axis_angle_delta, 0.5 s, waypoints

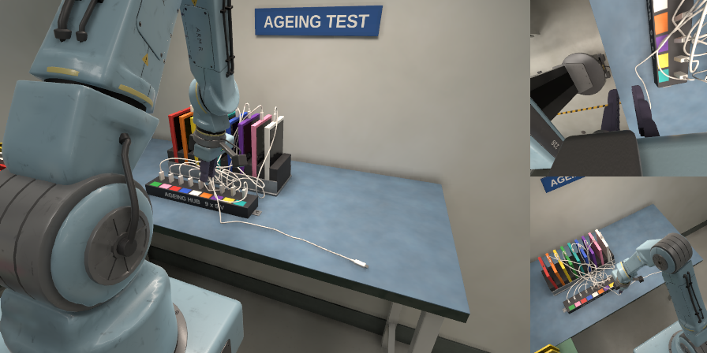R 448 119 957, -1 21 -98, 100 -5 -2, 18. Camera -77 -248 1271, 82 34 -45, 38 -92 0

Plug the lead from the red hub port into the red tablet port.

position: -1.1 -18.1 -2.8; rotation: -0.99 0.09 -0.08 36.3
